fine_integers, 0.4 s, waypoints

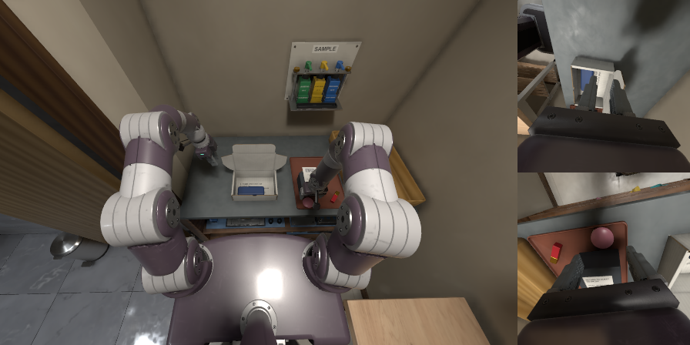R 370 -259 956, 13 -9 -99, 0 100 -10, 78. L 503 189 1074, 2 -20 -98, 100 -2 2, 26. Base. Camera 12 -2 1706, 55 -1 -83, -2 -100 0
37032,-25929,95649,-166,30120,-1432,7838,50297,18875,107429,21326,20819,-1919,2612,0,0,0

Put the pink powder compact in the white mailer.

36753,-27298,91401,244,29069,-85,7838,50414,18824,107378,21333,20829,-1906,2612,-7,-10,1
